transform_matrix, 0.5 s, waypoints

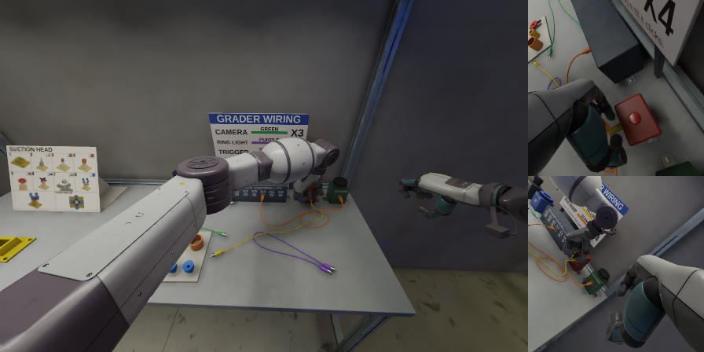R 622 -460 1092, 40 -2 -92, 81 47 34, 16, tips 24 32 133, 25 84 135, 8 54 92. L 800 -192 935, 3 -45 -89, 9 -89 45, 17, tips 24 -32 133, 25 -84 135, 8 -54 93. Base. Camera 187 2 1491, 82 3 -57, 4 -100 0
right matrix: -0.422 0.815 0.397 0.622 0.885 0.466 -0.016 -0.460 -0.198 0.345 -0.918 1.092; gripper: 0.016; thumb: 0.024 0.032 0.133; index: 0.025 0.084 0.135; middle: 0.008 0.054 0.092
left matrix: 0.995 0.093 0.033 0.800 0.098 -0.888 -0.449 -0.192 -0.012 0.450 -0.893 0.935; gripper: 0.017; thumb: 0.024 -0.032 0.133; index: 0.025 -0.084 0.135; middle: 0.008 -0.054 0.093
base: 0.000 0.000 0.000

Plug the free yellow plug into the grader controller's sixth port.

right matrix: -0.436 0.824 0.362 0.596 0.879 0.476 -0.024 -0.270 -0.192 0.308 -0.932 1.050; gripper: 0.017; thumb: 0.024 0.033 0.133; index: 0.026 0.084 0.135; middle: 0.008 0.054 0.093
left matrix: 0.976 -0.174 0.133 0.723 -0.117 -0.927 -0.356 -0.082 0.185 0.332 -0.925 1.023; index: 0.025 -0.085 0.135
